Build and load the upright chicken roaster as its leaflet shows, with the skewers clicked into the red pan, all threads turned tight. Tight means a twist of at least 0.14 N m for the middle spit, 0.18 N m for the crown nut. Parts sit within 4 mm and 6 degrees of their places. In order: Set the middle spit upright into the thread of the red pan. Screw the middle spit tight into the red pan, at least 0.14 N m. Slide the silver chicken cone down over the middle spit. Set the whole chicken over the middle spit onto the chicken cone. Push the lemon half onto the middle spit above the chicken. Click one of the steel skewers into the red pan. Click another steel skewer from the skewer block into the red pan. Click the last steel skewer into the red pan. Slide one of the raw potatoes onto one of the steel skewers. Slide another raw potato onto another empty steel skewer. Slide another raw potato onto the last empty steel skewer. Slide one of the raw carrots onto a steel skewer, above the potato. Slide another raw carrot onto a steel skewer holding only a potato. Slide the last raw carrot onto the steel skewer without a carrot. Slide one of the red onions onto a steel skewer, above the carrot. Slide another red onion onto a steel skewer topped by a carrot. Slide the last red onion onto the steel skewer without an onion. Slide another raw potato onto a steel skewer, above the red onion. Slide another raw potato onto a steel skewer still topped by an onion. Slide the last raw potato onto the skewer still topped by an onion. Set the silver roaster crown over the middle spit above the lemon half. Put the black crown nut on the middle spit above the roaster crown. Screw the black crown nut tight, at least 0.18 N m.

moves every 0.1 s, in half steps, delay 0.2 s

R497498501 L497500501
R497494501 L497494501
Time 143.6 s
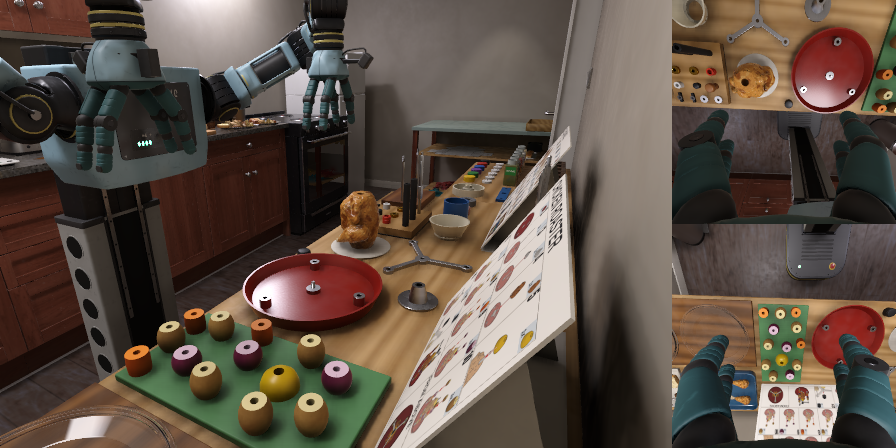C520 R436521380500600501546499589112t519434631i519566631m481566631r481434631e360457370 L498519459500600500455500411112t519566631i519434631m481434631r481566631e484477533

R497480501e502482501 L497480501e501482498
R499462502e502464501 L499462502e501464498
R499450502e504450499 L499450502e501452498
R497454501e504450499 L499452502e503452499
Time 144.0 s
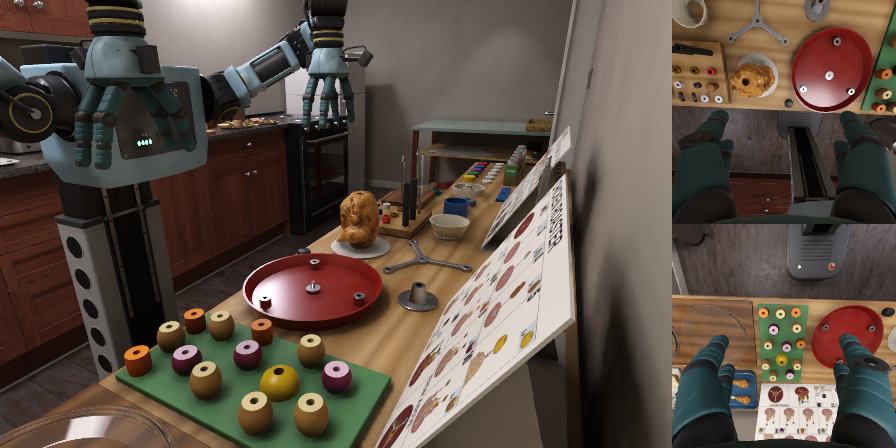C520 R436518380500600501546499589112t519434631i519566631m481566631r481434631e360455370 L498516459500600500455500411112t519566631i519434631m481434631r481566631e484475533

R497468501e503462499 L497466501e503464499
R497484501
hold
hold
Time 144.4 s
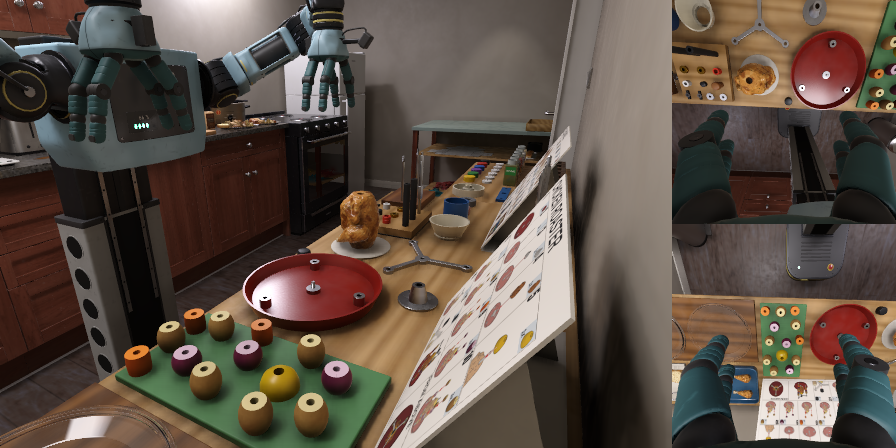C520 R436511380500600501546499589112t519434631i519566631m481566631r481434631e360448370 L498509459500600500455500411112t519566631i519434631m481434631r481566631e484468533

hold
B500501499
B503508491
B510520476
B517533459
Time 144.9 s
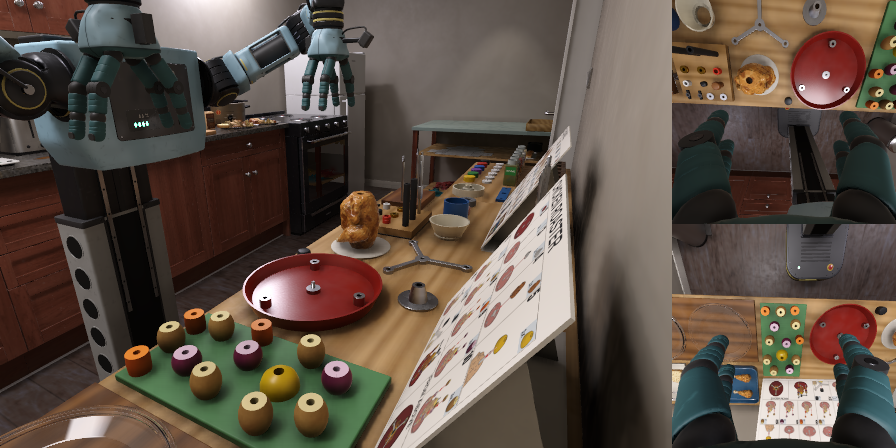C520 R436511380500600501546499589112t519434631i519566631m481566631r481434631e360448371 L498509459500600500455500411112t519566631i519434631m481434631r481566631e485468533

B522544446
B526550438
L502500505 B527552436
B525548440
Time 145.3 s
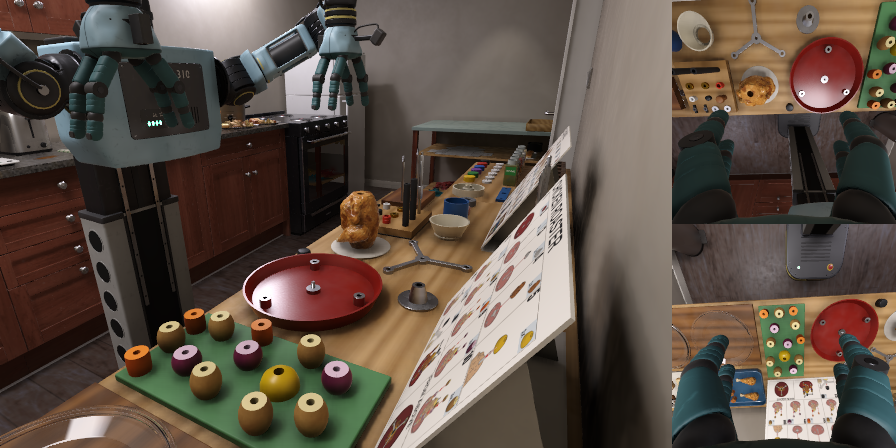C520 R437511383500600501557499582112t519434631i519566631m481566631r481434631e361447386 L509509454500600500444500417112t519566631i519434631m481434631r481566631e508468528

B520541449
B515529463
B508515481
hold
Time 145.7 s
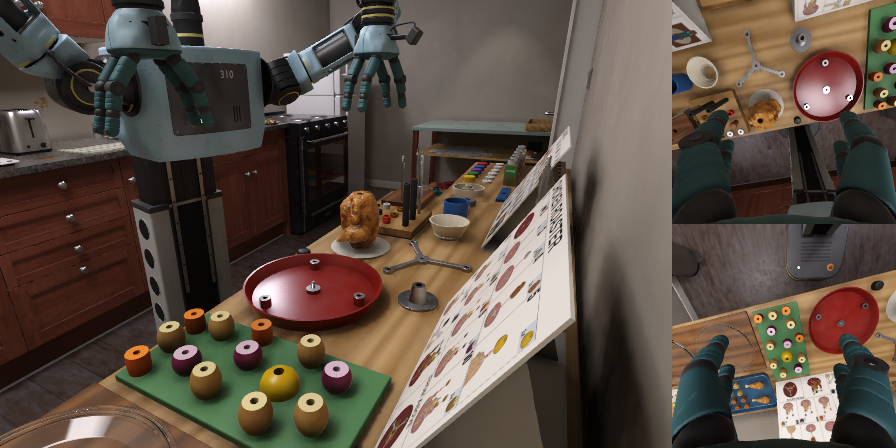C520 R440511388500600501570500572112t519434631i519566631m481566631r481434631e364448401 L523510446500600500431500428112t519566631i519434631m481434631r481566631e531468520

hold
hold
hold
hold
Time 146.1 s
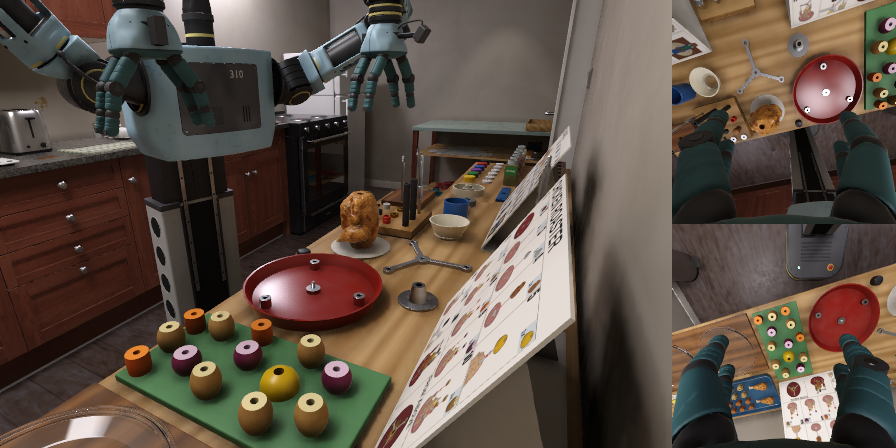C520 R439511388500600501571499570112t519434631i519566631m481566631r481434631e364448402 L522509444500600500429500429112t519566631i519434631m481434631r481566631e532468519

hold
hold
hold
hold
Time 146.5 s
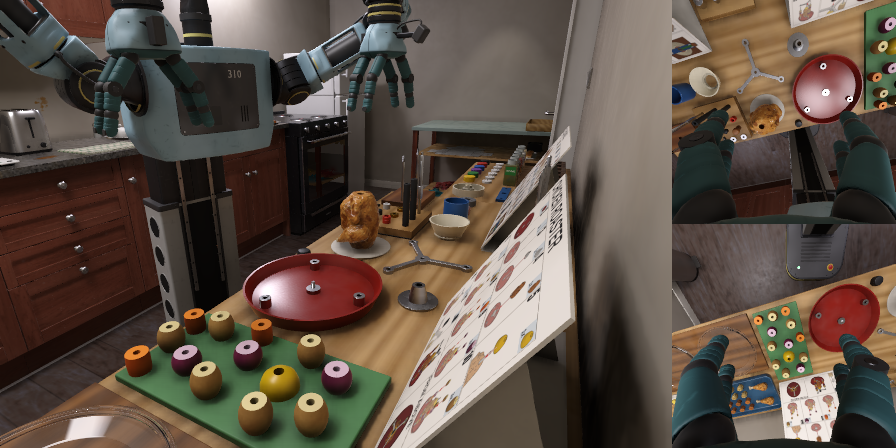C520 R440511388500600501571499570112t519434631i519566631m481566631r481434631e364448402 L523510444500600500429500429112t519566631i519434631m481434631r481566631e532468519

L496500501499500502500
L491504497495500507500
L474508489490502518500
L454510481482502532500e507512511
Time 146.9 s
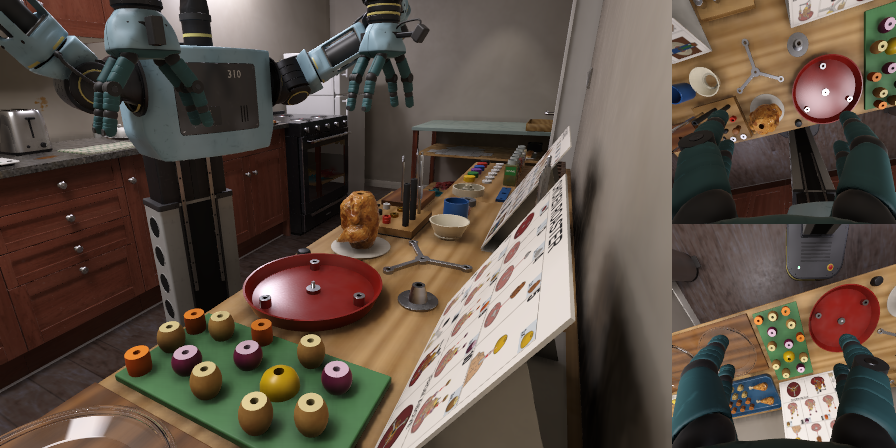C520 R439511388500600501571499570112t519434631i519566631m481566631r481434631e364448402 L523509444499600500429499429112t519566631i519434631m481434631r481566631e533468519

L430506471474500548500e509516518
L412496462465496564500e510522525
L400478452455490578500e514530533
L399454445450480593500e516538538
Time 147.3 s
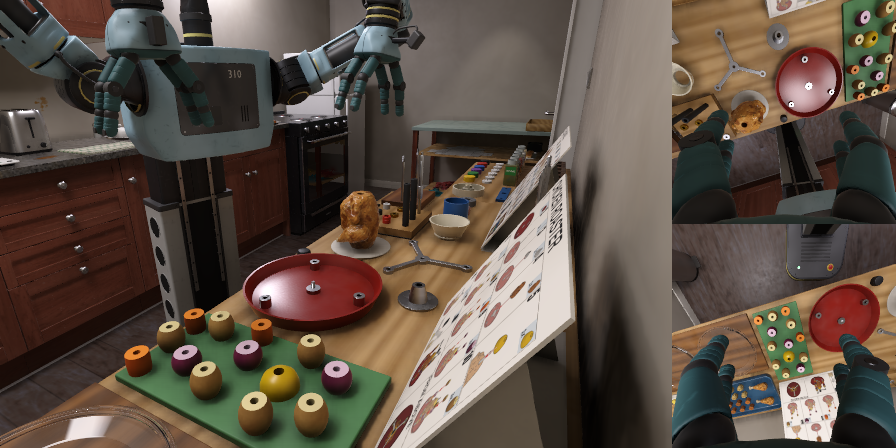C520 R439511388500600501571499570112t519434631i519566631m481566631r481434631e364448402 L514511440480597489431478431112t519566631i519434631m481434631r481566631e534471521

L410422436446468604500e516544544
L439394432445452612500e514548550
L485372429449436620500e512552555
L542364430456418624500e508554560
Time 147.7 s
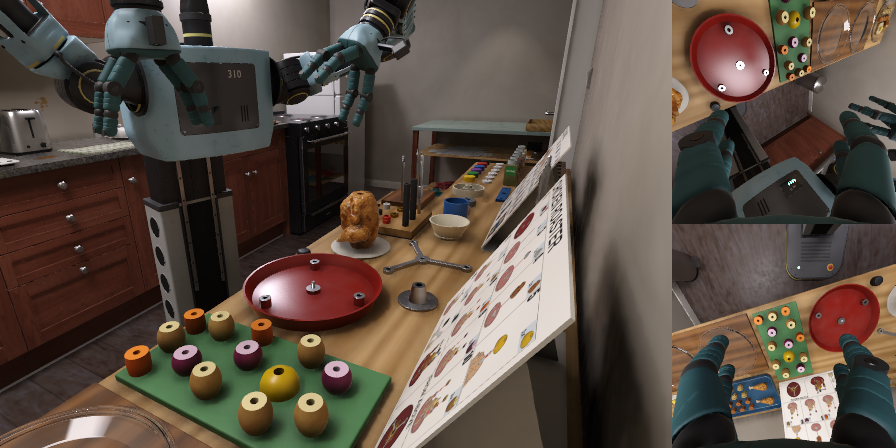C520 R439511388500600501571499570112t519434631i519566631m481566631r481434631e364448402 L496502429438567459465430438112t519566631i519434631m481434631r481566631e536477528

L602370434468404627500e505552559
L652394448483394626500e500544555
L683432468500390625500e496538552
L698480492515392624500e494530547
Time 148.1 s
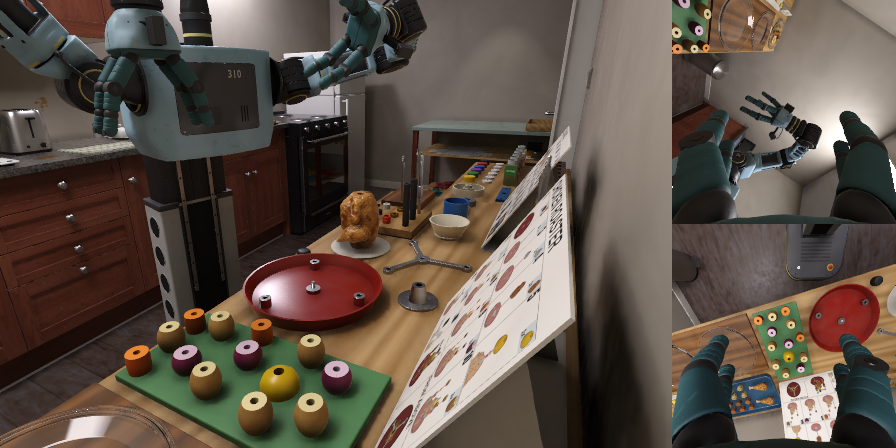C520 R439511388500600501571499570112t519434631i519566631m481566631r481434631e364448402 L504478416442506419547421461112t519566631i519434631m481434631r481566631e537485538

L693534520529394621500
L672592548544400615500e492524542
L641632576556408605500e491522537
L609652600565418591500e490518533
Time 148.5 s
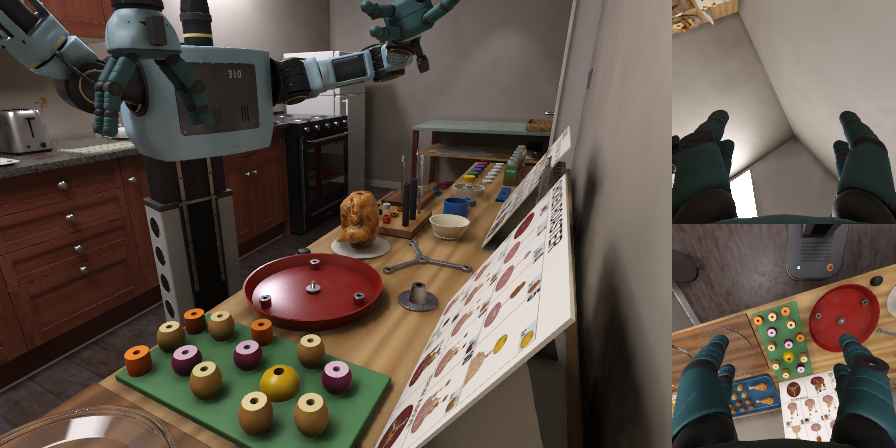C520 R439511388500600501571499570112t519434631i519566631m481566631r481434631e364448402 L538475414504494400598479505112t519566631i519434631m481434631r481566631e536489545

L579650619572430572500e490514528
L553636631576444555500e491512526
L531612634576458542500e493510521
L513592632575470535500e494508517
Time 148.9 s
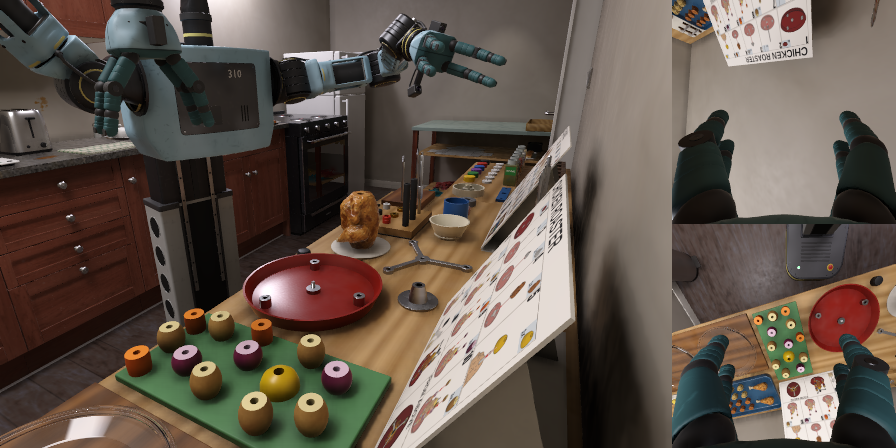C520 R439511388500600501571499570112t519434631i519566631m481566631r481434631e364448402 L558501431540541418585517550112t519566631i519434631m481434631r481566631e534492552

L498572625568480530500
L486554610560488528500
L482538591549494524500
L482526570538498518500
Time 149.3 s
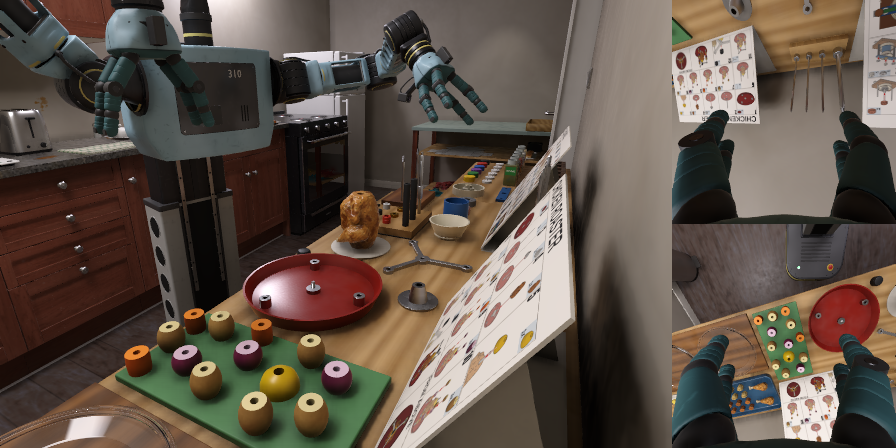C520 R439511388500600501571499570112t519434631i519566631m481566631r481434631e364448402 L561517453540577450572508569112t519566631i519434631m481434631r481566631e533494555

L485516548525498513500
L491506526514498507500
hold
L497500503504500501500
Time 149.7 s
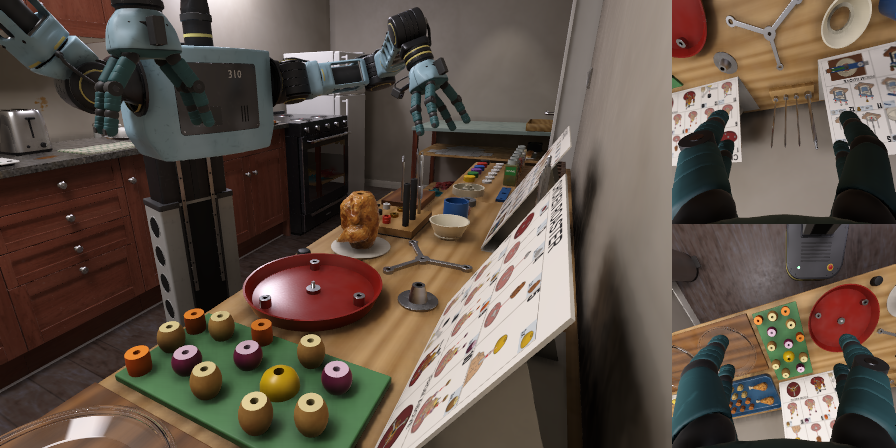C520 R439511388500600501571499570112t519434631i519566631m481566631r481434631e364448402 L558522465532589467570501572112t519566631i519434631m481434631r481566631e532494556

hold
hold
L497498501
hold
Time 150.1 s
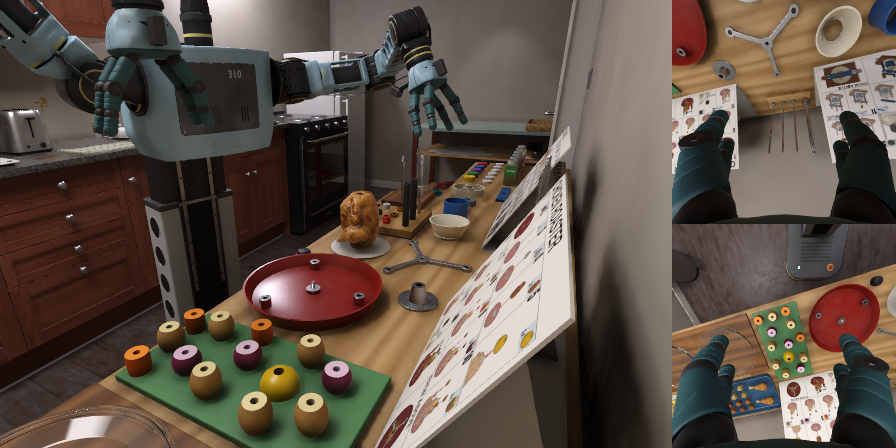C520 R439511388500600501571499570112t519434631i519566631m481566631r481434631e364448402 L558522466531590470570500572112t519566631i519434631m481434631r481566631e532493556

hold
L497496503
hold
hold
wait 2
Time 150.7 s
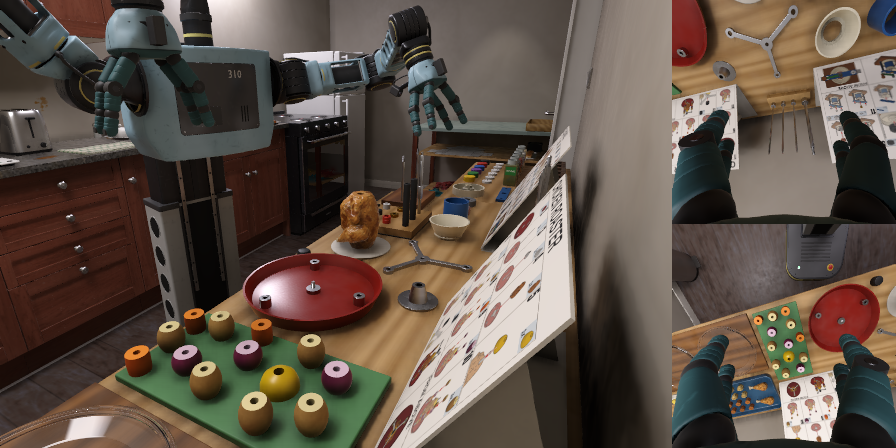C520 R439511388500600501571499570112t519434631i519566631m481566631r481434631e364448402 L558522466531590469570500572112t519566631i519434631m481434631r481566631e532493556

R499500502503500497500
R502500507510498491500e492506497
R505500515519496481500e480512497
R512498521528494470500e468520495
R520494528539494456500e456530493 L496498501
R529484532546492442500e446542489
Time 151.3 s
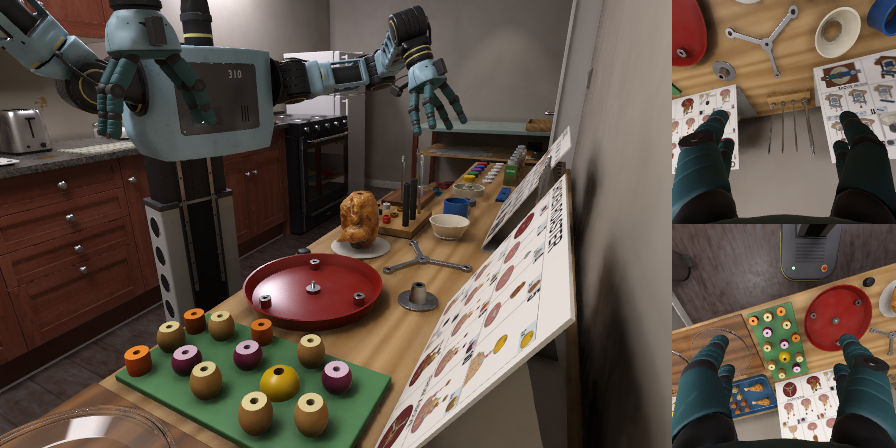C520 R440511390507599508570490571112t519434631i519566631m481566631r481434631e361450402 L558522466531590469570500572112t519566631i519434631m481434631r481566631e532493556

R540468531551494427500e439556487
R552450527554496413500e436570484
R559428514555504399500e435586481
R563408495555512388500e438600476
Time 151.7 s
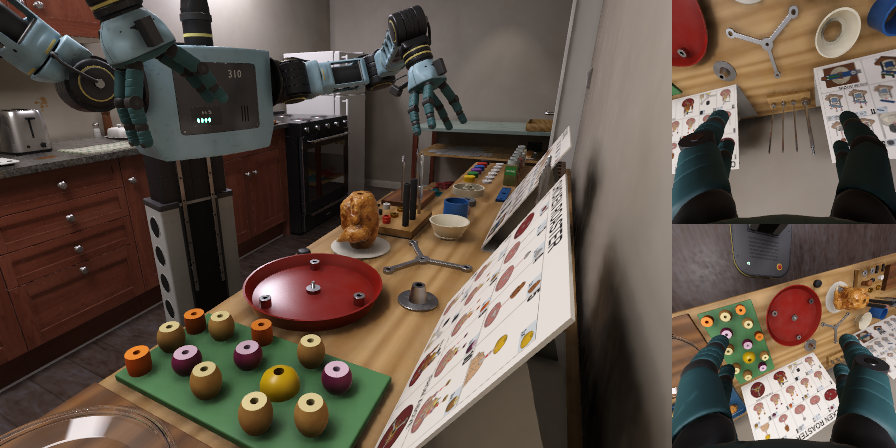C520 R447508395539585534556449565112t519434631i519566631m481566631r481434631e351458400 L557522466531590469570500572112t519566631i519434631m481434631r481566631e532493556

R562396469556526384500e447616470
R557400442557540387500e461628465
R554420419561552399500e481638459
R561460407564560421500e502646452
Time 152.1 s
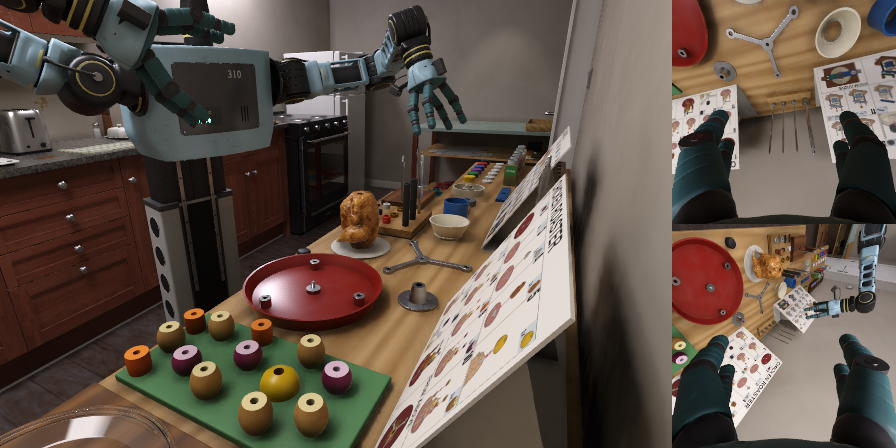C520 R459491394582530548511408538112t519434631i519566631m481566631r481434631e342476395 L557522466531590469570500572112t519566631i519434631m481434631r481566631e532494556

R578512413560560451500
R599564437546556484500e559630442
R611598474517544517500e576604446
R612608508481532540500e585572452
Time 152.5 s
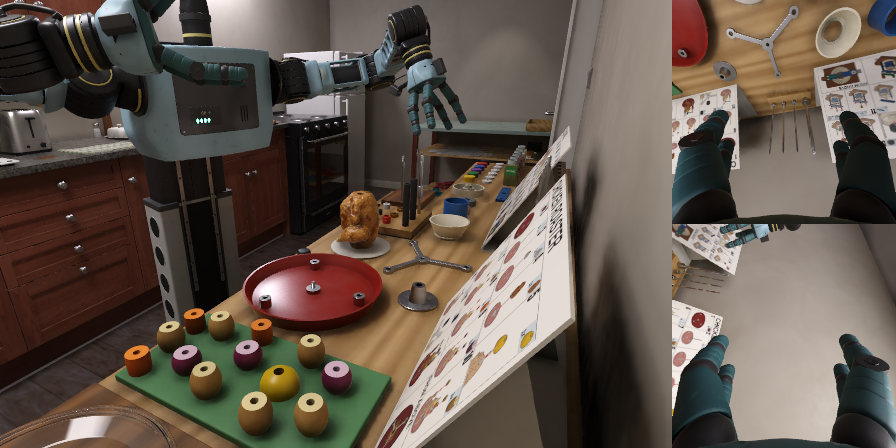C520 R470484378596477518476403507112t519434631i519566631m481566631r481434631e345500387 L557522466531590470570500572112t519566631i519434631m481434631r481566631e532493556

R597602526445518555500e588540457
R577588529417504562500e579518462
R555576530396488565500e575504467
R537562528385474565500e572490470
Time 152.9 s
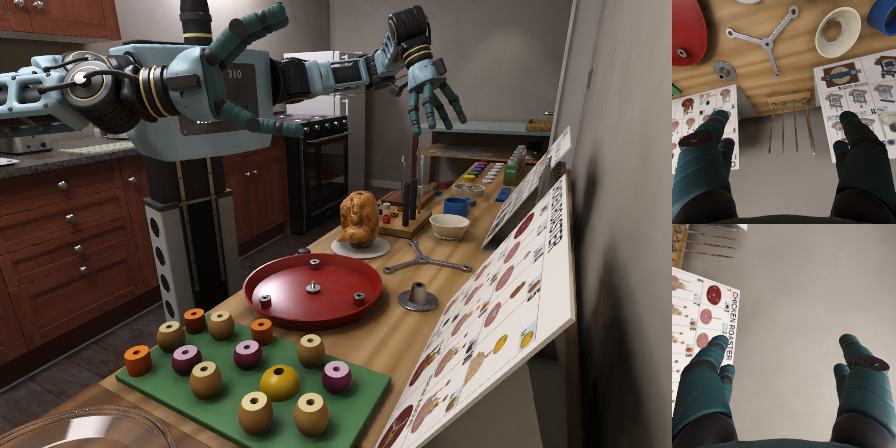C520 R489502377600498501498402522112t519434631i519566631m481566631r481434631e359510379 L557522466531590470570500572112t519566631i519434631m481434631r481566631e532493556

R520552526382460564500e569478474
R504546525384448565500e566470477
R488540523388436564500e564460480
R472536520394428564500e558456485
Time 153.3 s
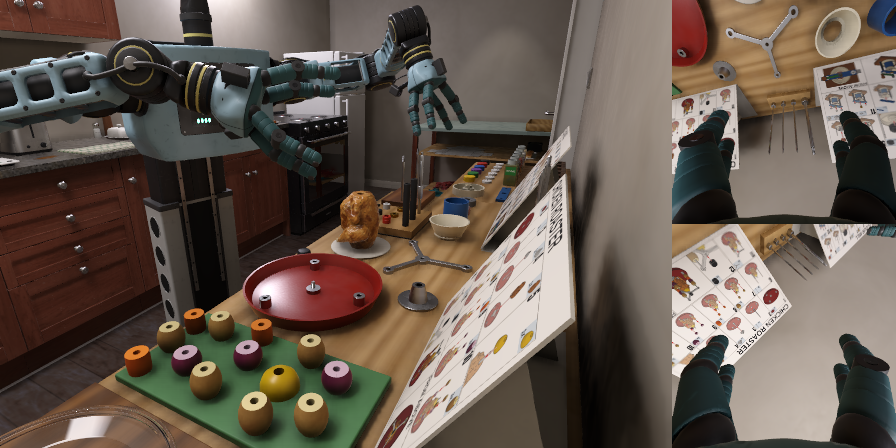C520 R496514381592538504520441578112t519434631i519566631m481566631r481434631e371507374 L557522466531590470570500572112t519566631i519434631m481434631r481566631e532493556

R459530515405420564500e555454488
R447522511416416563500e554454492 Le501500498
R439514506427414563500e546454495
R434506502440414561500e543452498
